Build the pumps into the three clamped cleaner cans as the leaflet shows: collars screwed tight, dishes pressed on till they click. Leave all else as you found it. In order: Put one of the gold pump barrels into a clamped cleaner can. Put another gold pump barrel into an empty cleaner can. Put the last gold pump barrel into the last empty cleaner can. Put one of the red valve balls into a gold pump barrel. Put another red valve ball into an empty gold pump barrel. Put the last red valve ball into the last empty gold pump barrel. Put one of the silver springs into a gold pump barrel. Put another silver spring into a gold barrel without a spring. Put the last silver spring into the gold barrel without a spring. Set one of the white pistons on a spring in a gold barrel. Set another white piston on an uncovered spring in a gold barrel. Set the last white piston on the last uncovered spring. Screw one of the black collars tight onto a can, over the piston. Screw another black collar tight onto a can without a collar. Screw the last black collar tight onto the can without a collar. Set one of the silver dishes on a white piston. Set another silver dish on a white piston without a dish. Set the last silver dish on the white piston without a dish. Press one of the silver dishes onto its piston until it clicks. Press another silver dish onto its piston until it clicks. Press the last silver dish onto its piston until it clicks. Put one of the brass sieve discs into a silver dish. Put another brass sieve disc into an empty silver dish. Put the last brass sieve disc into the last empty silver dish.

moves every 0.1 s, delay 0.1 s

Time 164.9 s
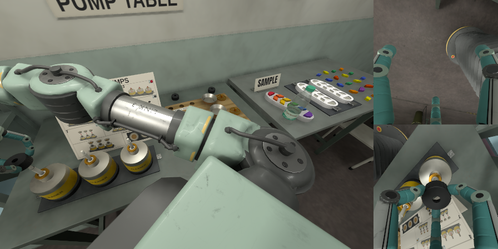C547 R377590299500600500440500580043t500472646i526516646m474515646e448537307 L387593203500600500536500593142t500582647i571459647m429459647e394547135 E450548

Rt500524489i469481481m531479480
R504498499
hold
R504499499t500529486i465479477m536477475
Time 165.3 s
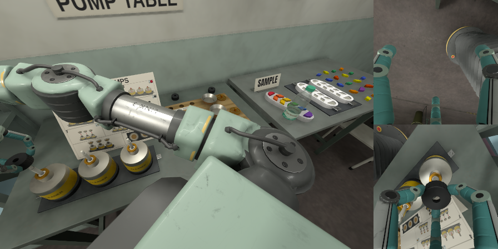C547 R377590299500600500440500580043t500471646i526516645m474515646e448537308 L387593203500600500536500593142t500582647i571459647m429459647e394547135 E450548

R503502499t500532483i462477473m540476471
R503505499t500533483i461477472m540475470
R503506499t500533482
R504504500
